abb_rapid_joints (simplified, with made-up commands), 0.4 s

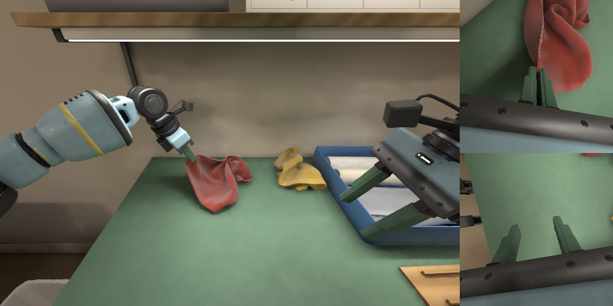R joints 144 65 -82 126 119 -81 -26, 405 -200 212, 8 42 -90, 100 -1 9, 51. L joints 125 27 -80 71 91 -77 -8, 682 121 125, 25 -33 -91, -78 -62 0, 4. Torso joints 310. Base. Head 0 33. Camera 233 0 431, 84 0 -54, 0 -100 0
T_ROB_R: MoveAbsJ [143.6,64.7,-82.2,125.6,119.1,-80.9,-25.7], v10, fine, tool0;
T_ROB_R: g_MoveTo 50.5;
T_ROB_L: MoveAbsJ [124.9,26.9,-79.6,70.8,91.2,-76.7,-7.9], v10, fine, tool0;
T_ROB_L: g_MoveTo 3.8;
Set_torso [310.3];
Set_base [0.0,0.0,0.0];
Set_head [0.0,32.9];

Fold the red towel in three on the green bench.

T_ROB_L: MoveAbsJ [125.0,27.0,-79.6,71.0,90.9,-76.7,-8.1], v200, fine, tool0;
T_ROB_L: g_MoveTo 4.4;
Set_base [-61.6,1.9,0.0];
